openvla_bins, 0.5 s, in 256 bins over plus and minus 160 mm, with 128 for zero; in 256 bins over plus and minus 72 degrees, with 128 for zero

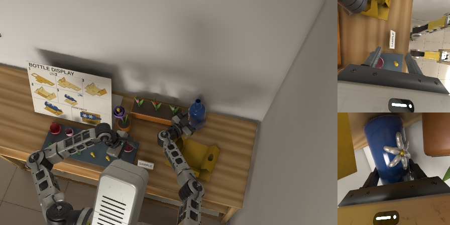R 138 16 1711, 76 -49 42, -64 -70 33, 74. L -170 186 1606, 45 51 73, -39 85 -35, 67. Camera 1673, -4 -39 -92

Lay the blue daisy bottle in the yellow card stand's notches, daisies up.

127 115 99 128 128 128 140 128 128 128 128 128 128 155
